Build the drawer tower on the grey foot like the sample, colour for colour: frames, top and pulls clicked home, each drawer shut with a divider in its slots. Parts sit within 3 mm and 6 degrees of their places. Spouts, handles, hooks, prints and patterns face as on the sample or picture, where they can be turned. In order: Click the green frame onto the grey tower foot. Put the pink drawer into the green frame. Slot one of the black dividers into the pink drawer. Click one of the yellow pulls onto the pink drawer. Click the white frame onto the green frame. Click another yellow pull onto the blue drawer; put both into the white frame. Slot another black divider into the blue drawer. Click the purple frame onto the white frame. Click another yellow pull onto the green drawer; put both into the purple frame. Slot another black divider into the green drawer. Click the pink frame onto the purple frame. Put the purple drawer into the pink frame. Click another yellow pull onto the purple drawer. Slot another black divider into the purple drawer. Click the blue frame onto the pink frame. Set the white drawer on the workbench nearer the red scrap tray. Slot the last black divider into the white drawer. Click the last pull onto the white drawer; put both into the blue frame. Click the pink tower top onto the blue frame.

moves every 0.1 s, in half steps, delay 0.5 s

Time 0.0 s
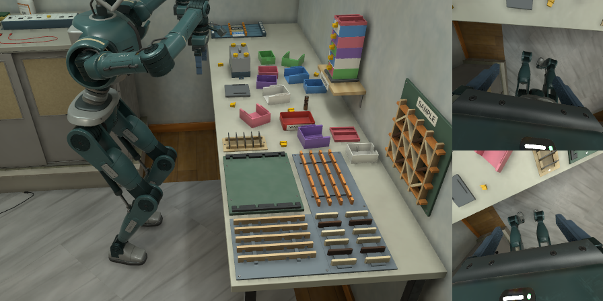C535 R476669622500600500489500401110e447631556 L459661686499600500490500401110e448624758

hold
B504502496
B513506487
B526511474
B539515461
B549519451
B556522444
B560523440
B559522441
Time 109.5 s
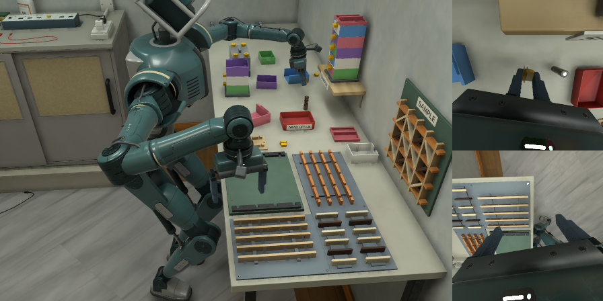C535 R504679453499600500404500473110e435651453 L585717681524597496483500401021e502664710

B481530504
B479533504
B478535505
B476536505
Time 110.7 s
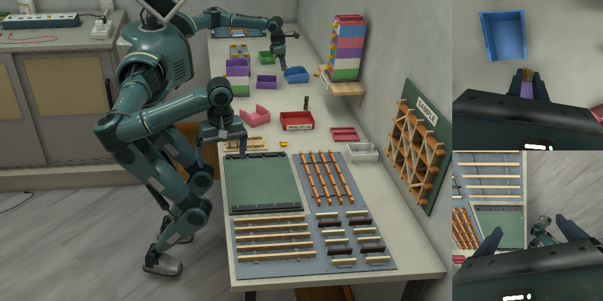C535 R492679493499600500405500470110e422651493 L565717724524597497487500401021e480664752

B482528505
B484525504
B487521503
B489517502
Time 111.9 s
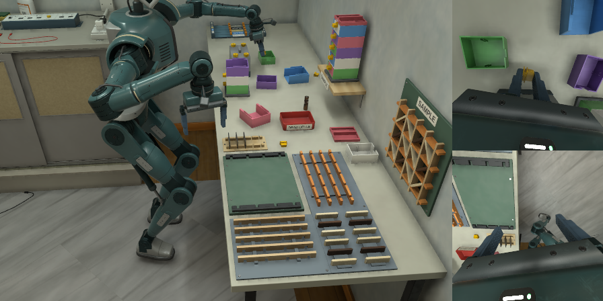C535 R480679530500600500406500467110e411651525 L546717762524597498490500401021e461664785

L517512523
L532522542
L542526554
L538524547
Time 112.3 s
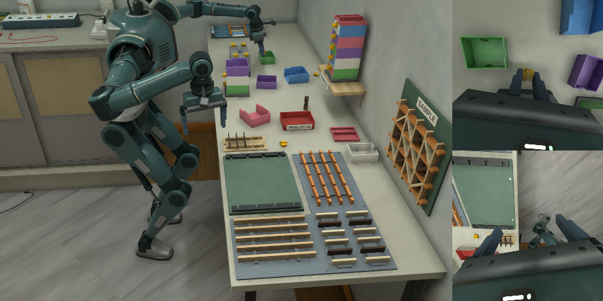C535 R481679529499600500406500467110e411651524 L546717762524597498490500401021e462664785

L526516532
L513512518
L503512506
hold
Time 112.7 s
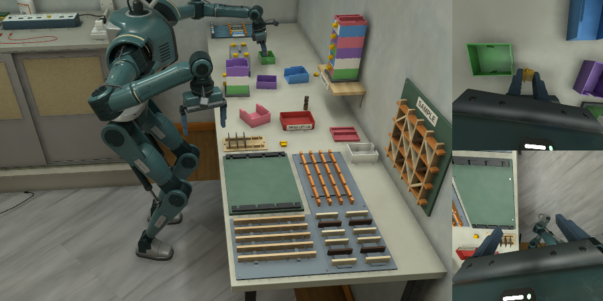C535 R481679529499600500406500467110e411651525 L552721770523597497490500401021e465666783

L500504500
hold
hold
hold
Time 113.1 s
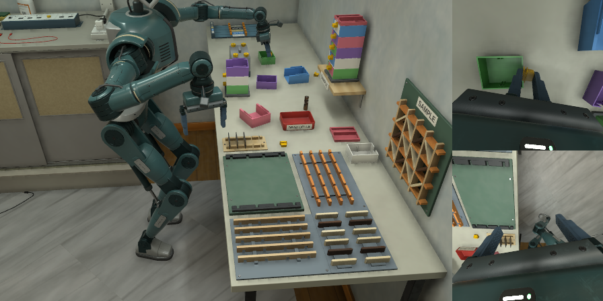C535 R481679529499600500406500467110e411651525 L555724774524597498490500401021e468668781

L501502498
L502506496
L502510496502498501500
L501512498
L498510499
L494506499
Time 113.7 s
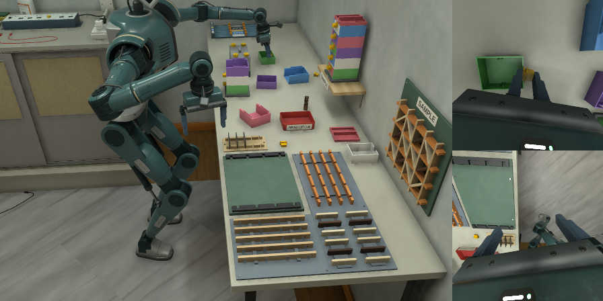C535 R481679529499600500406500467110e411651525 L555724774524597498490500401021e468668781

L493502501
L495500504499496502500
L496500507500488504500
L497500505500478509500
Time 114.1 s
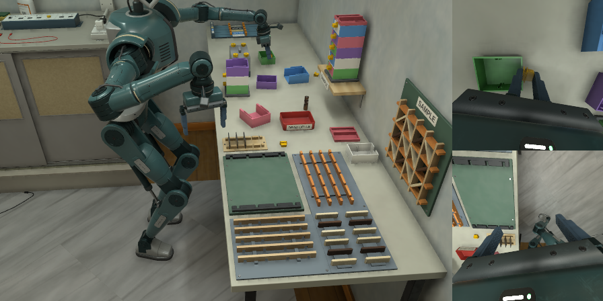C535 R481679529499600500406500467110e411651525 L556727774523597499491501400021e468669780

L495500504500474509500
L497500501500482509500
L496502503501490512500
L497504501500498513500
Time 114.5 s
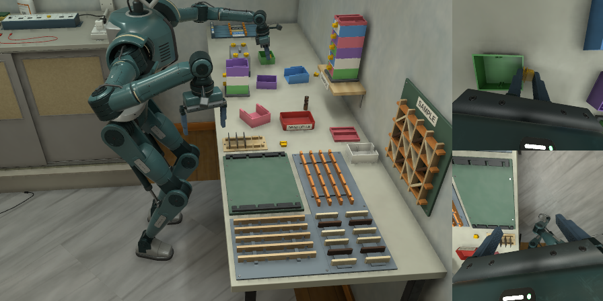C535 R481679529499600500406500467110e411651525 L554727774522598499494501400021e468669781

L497506501499500515500
L499510502499500520500
L500510500500500522500
hold
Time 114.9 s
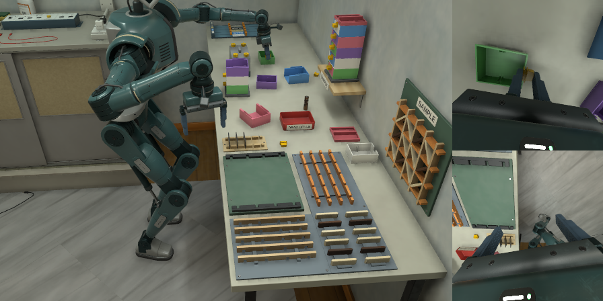C535 R481679529499600500406500467110e411651525 L554727775515599502508501400021e471669778

L500502500500500504500
hold
L500500500
hold
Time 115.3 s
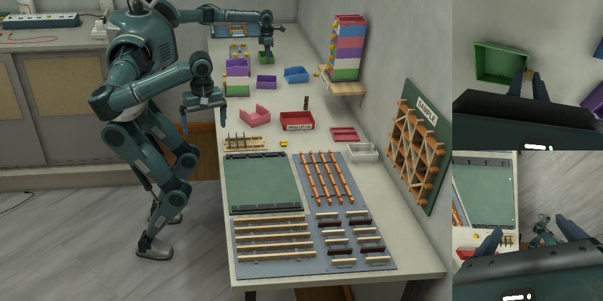C535 R481679529499600500406500467110e411651525 L553729775504600501508501400021e476670775

L500506500
L500514500
L500518500
L500516500
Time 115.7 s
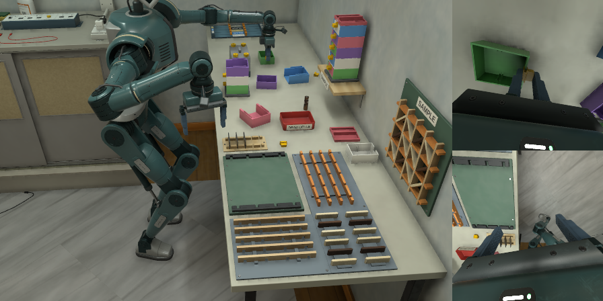C535 R481679529499600500406500467110e411651525 L553729775499600501508501400021e479670772

hold
L500510500
hold
hold
L500492500
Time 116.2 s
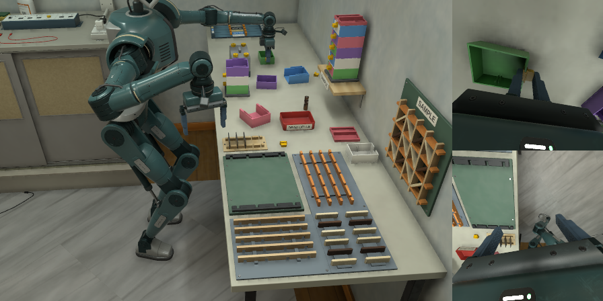C535 R481679529499600500406500467110e411651525 L553731775499600501508501400021e479671771

L499470497500502500500
L497434476500512500500
L492412446501524498500e492466516
L487408417501536498500
L480418401501544498500
L470428389501552498500
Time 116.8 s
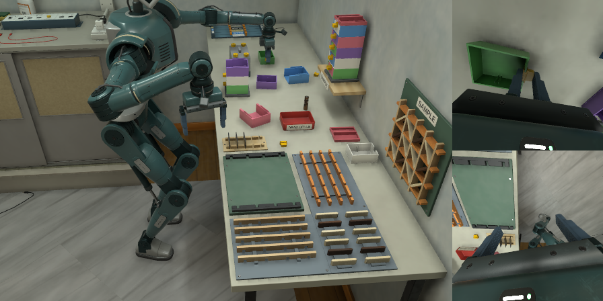C535 R481679529499600500406500467110e411651525 L553731775499600501508501400021e479671772

L462436387501556498500
L453442387501558498500
L446448388499560497500
L435452391499562497500
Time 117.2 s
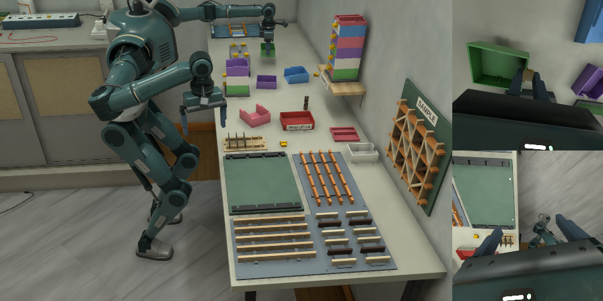C535 R481679529499600500406500467110e411651525 L551713762501600501488502401021e478664775

L425454397498564499500
L415456403498564499500e505480498
L407460410498564499500e504470500
L397464416498562499500e504474500
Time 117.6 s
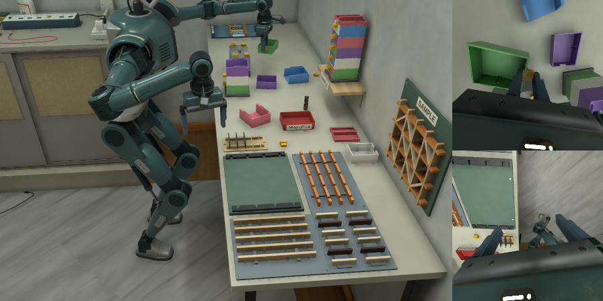C535 R481679529499600500406499467110e411651525 L543700739503600502450503413021e478663774

L391470424498562499500e504478500
Re500498500 L388482434496560498500e500476500
L395494447496554500500e499486502
L422510463497538501500e502496496
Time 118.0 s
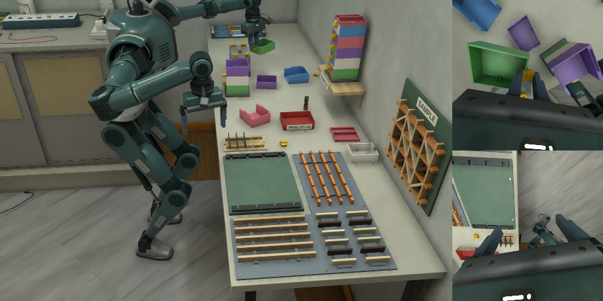C535 R481679529499600500406499467110e411651525 L530692721505600499421504439021e479661774

L455524478499520502500
L482524491499508502500
L495518497
L500508500
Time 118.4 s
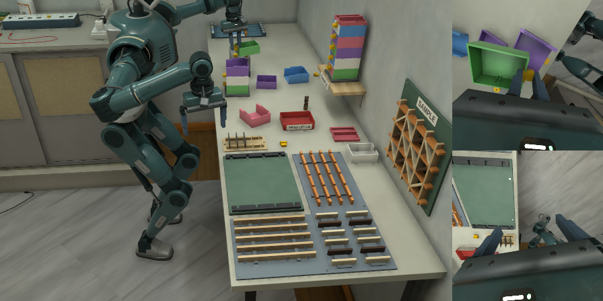C535 R481679529499600500406500467110e412651524 L505686704506600495402505483021e480655774

hold
hold
L500500500
hold
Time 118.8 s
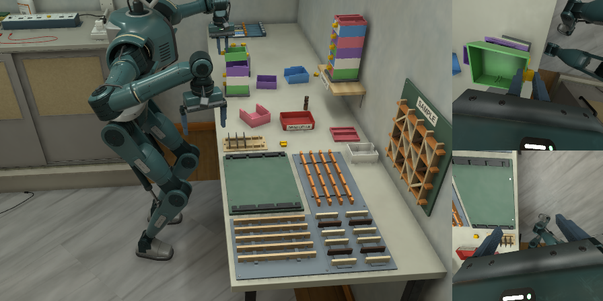C535 R481679529499600500406499467110e411651525 L496690700505600494400504497021e480656774

hold
L500502500
L501506503501502498500
L503510504
L503512504502502501500
L502512501
L500512500
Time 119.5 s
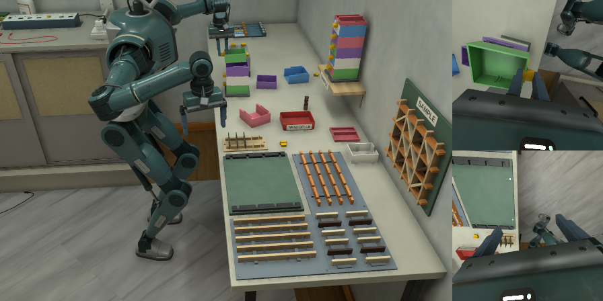C535 R481679529499600500406500467110e411651525 L496691700505600494400504497021e479656774

L500510500
L501508503
L500506504
L500506504
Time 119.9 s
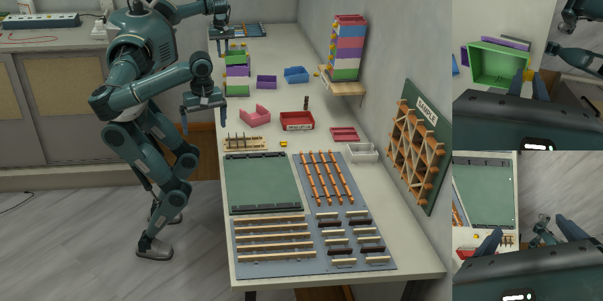C535 R481679529499600500406500467110e411651525 L497693701504600495400504498021e479657774

L500508500503500499500
L501510498505500498500
L499512497509500500500
L501508498509500500500
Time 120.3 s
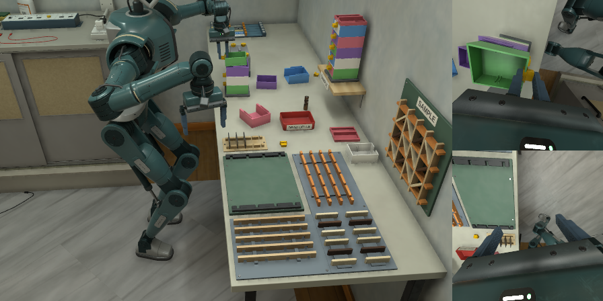C535 R481679529499600500406500467110e411651525 L497695701504600495400504498021e479658775

hold
hold
hold
L500506500500500504500
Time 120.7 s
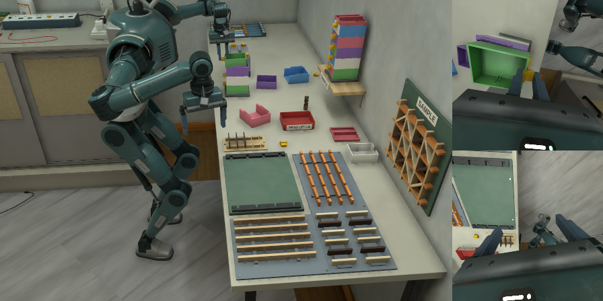C535 R481679529499600500406500467110e411651525 L497697701505600497400505499021e479659774

L500514500500500509500
L501522498
L501526498499500502500
L502526501
L502522501
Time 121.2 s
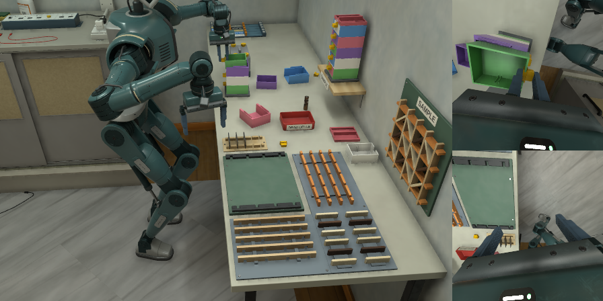C535 R481679529499600500406500467110e411651525 L497697701504600500400504499021e481659772

L502514501
L503508499
L504502500
L506500501
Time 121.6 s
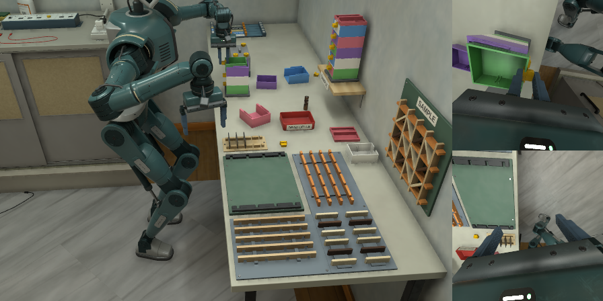C535 R481679529499600500406500467110e411651525 L497702701500600500400500499021e481662773

L506500501
hold
hold
L500500500500500500512
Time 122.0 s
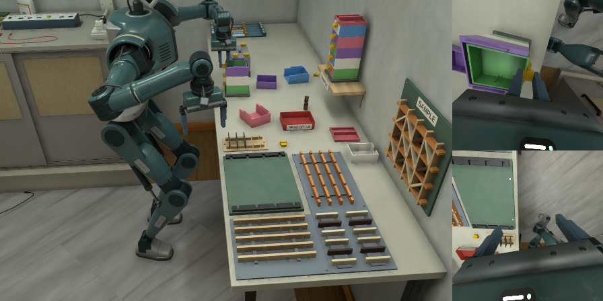C535 R481679529499600500406500467110e411651525 L497705701500600500400500499021e480663773

hold
hold
hold
hold
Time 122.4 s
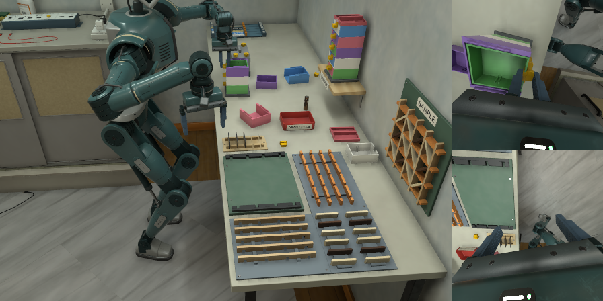C535 R481679529499600500406500467110e411651525 L498705701500600500400500499021e480663773

hold
L500484500
L500466500
L500450500
L507446495500498500500
L547458466500482500500e541470461
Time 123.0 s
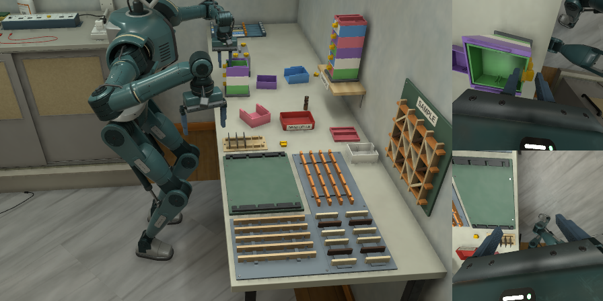C535 R481679529499600500406500467110e411651525 L498705701500600500400500499033e480663773

L586476439500468500486e562464433
L592490438500466500500
L571496451500474500500
L539498473500484500500
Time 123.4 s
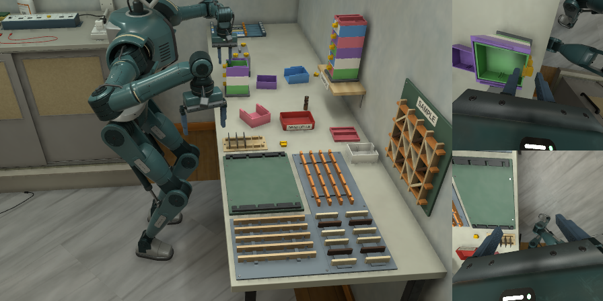C535 R481679529499600500406500467110e411651525 L498697701500600500400500498033e482659771

hold
hold
hold
L500500500
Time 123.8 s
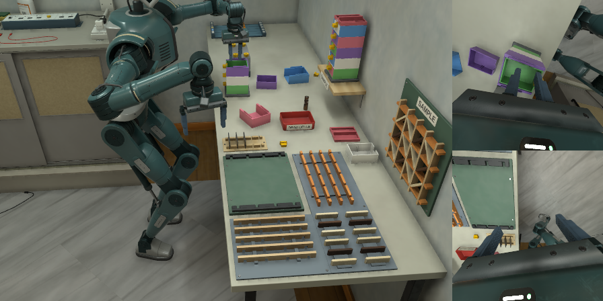C535 R481679529499600500406499467110e411650525 L512693692500600500402500481024e491654761

hold
hold
B500497496
B498491483
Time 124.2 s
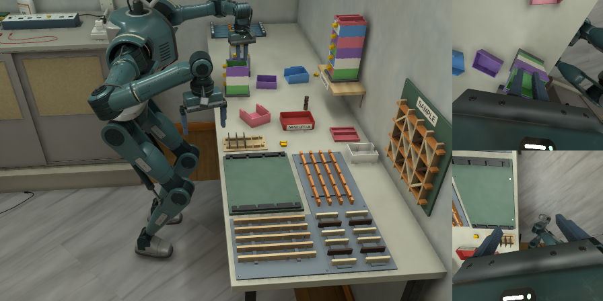C535 R481679529499600500406500467110e411650525 L517692688500600500403500474019e494654757

B496483465
B494476451
B493472445
B493473447
B494478456
B496486472
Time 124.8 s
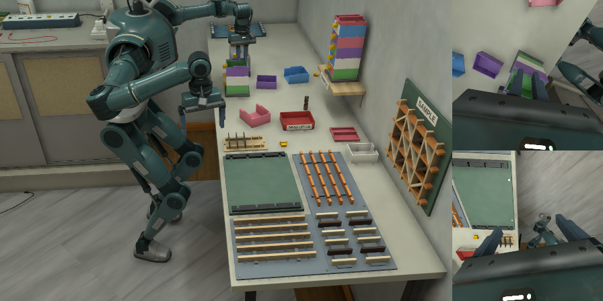C535 R478679527499600500405499469110e409650523 L517692686500600500403500476019e495654754

B499494487
B500494486
B500486472
B499477456
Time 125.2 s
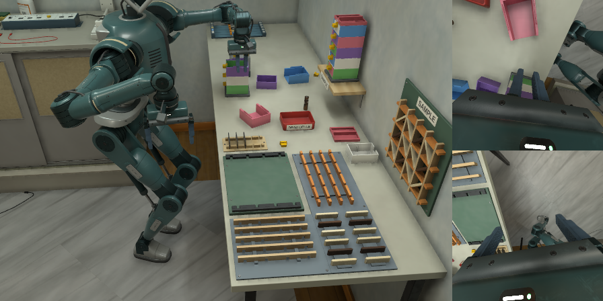C535 R450679506500600500401500485110e379650513 L515692655500600500400500493019e506654725

B499471447
B499471446
B499475453
B500483467
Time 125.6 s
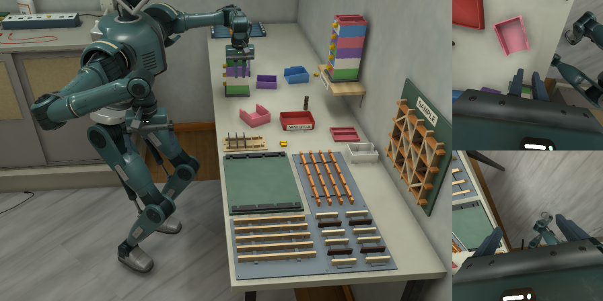C535 R442679502500600500401500489110e374650512 L514692648500600500400500497019e507654720

B500492484
hold
hold
hold
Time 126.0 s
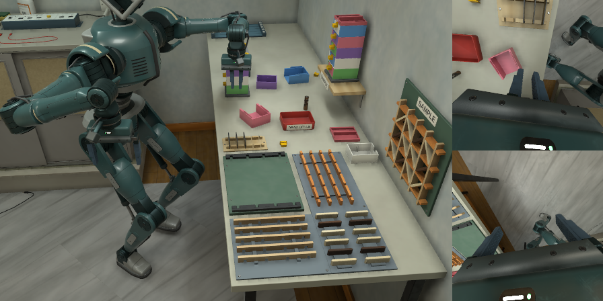C535 R414679486500600500400500505110e346650507 L508692619500600500401500513019e513654689

hold
hold
hold
L505514491500496500500
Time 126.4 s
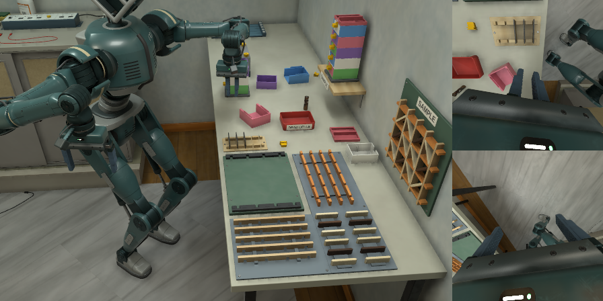C535 R406679482500600500400500509110e341650507 L505692611500600500402500517019e514654683

L514532478500492500500
L524560458500486500500
L534580443500480500500
L539594435500476500500
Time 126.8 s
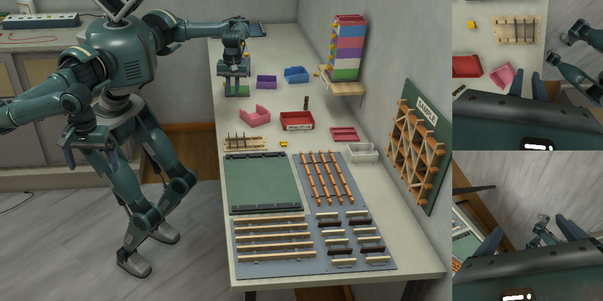C535 R406679483500600500400500509110e341650507 L506692612500600500401500517019e514654684

L538592436498478499500
L529572450498482499500
L519546467498488499500
L510524485498494499500
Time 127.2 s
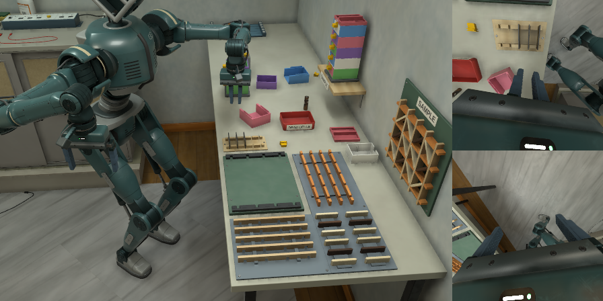C535 R406679483500600500400500509110e341650507 L510703604500600501400500508019e514659678

L503512495
hold
L500500500
hold
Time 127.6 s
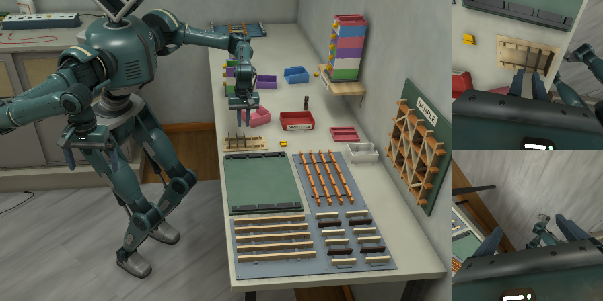C535 R406679482500600500400500509110e341650507 L516718594500600500400500495019e513666668

hold
L500508500
L500516500
L502526501502498501500
L500532500
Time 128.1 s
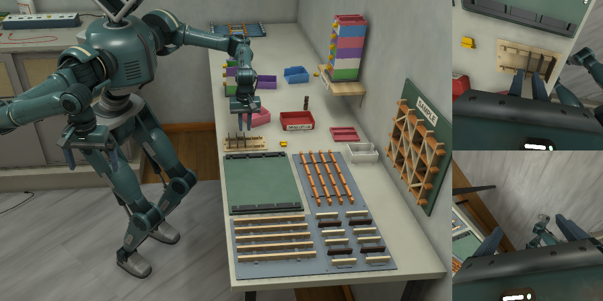C535 R406679482500600500400500509110e341650507 L516720593500600500400500494019e513667668

L500536500e497510501
L500536500e498508499
L500528500
L498522499
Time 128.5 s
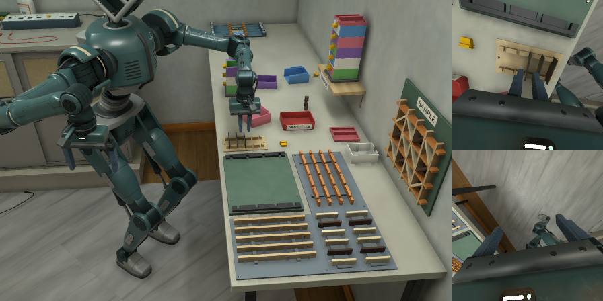C535 R406679483500600500400500509110e341650507 L517723593500600500400500494019e512668668

L500512500
L500508500
hold
hold
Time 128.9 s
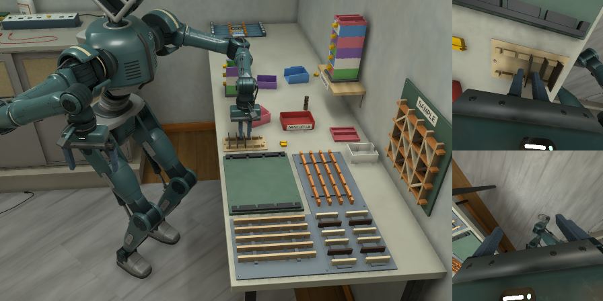C535 R406679483500600500400500509110e341650507 L517730594500600501400500493019e512670667

L500500500500500500481
hold
hold
hold
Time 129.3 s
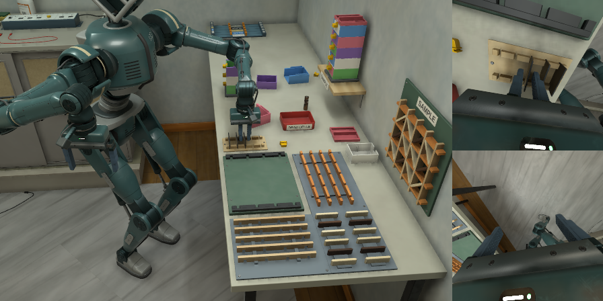C535 R406679482500600500400500509110e341650507 L516732593500600501400500493019e511671667

hold
hold
L500482500
L500464509
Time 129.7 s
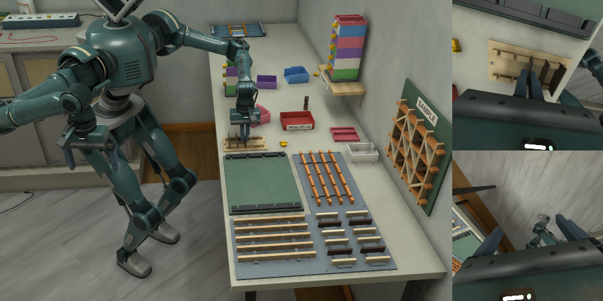C535 R406679482500600500400500509110e341650507 L516732593500600501400500493002e511672667

L498450546
L496446588502502501500
L498444616504502502500
L496444624504502500500
L494448628504502500500
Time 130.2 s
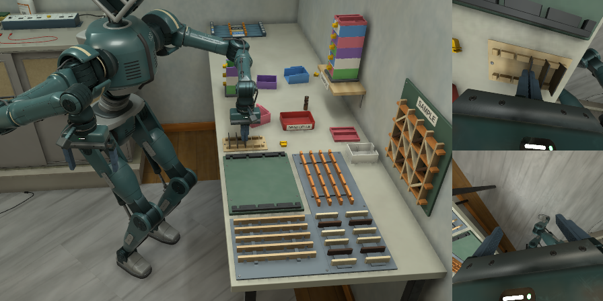C535 R406679482500600500400500509110e341650507 L517730593500600501400500493001e512670668

L495448631
L496450631504502502500e456462617
L495450631504502502500
L495452631504502500500
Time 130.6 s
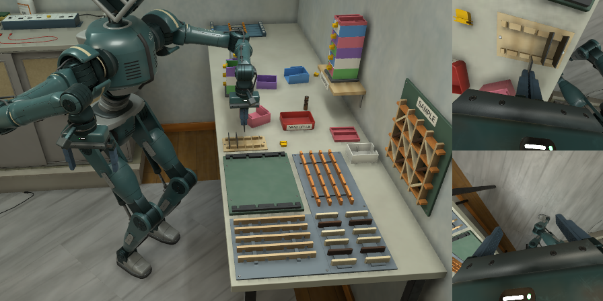C535 R406679483500600500400500509110e341650507 L516720609500600501400500494001e512666682

L495452631504502500500
L496454629
L497456630504502502500
L496458631504502500500
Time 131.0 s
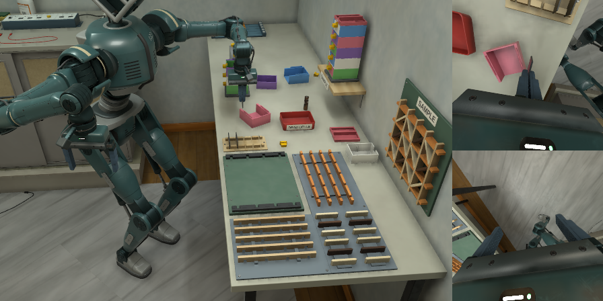C535 R406679483500600500400500509110e341650507 L515709635500600503400500495001e506660708

L496462631504502500500
L496474629504502500500
L496486620e408496542
L497504587e432500525
